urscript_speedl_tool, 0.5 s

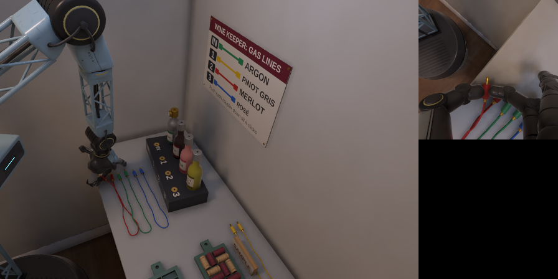R -356 920 787, -15 98 15, 41 -7 91, 6, tips 0 -19 156, 30 104 172, 0 10 160, -30 108 169. Base. Camera 942, 7 64 77, 99 -12 0

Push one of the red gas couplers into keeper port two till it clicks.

speedl(in_tool([-0.131, 0.076, -0.092, -0.16, -0.46, -0.98]), a=5)
rq_move(255)
set_thumb([0.000, 0.000, 0.000])
set_index([0.000, -0.015, 0.008])
set_middle([0.000, 0.003, 0.002])
set_ring([0.000, -0.019, 0.010])
set_base([0.000, 0.000, 0.000])
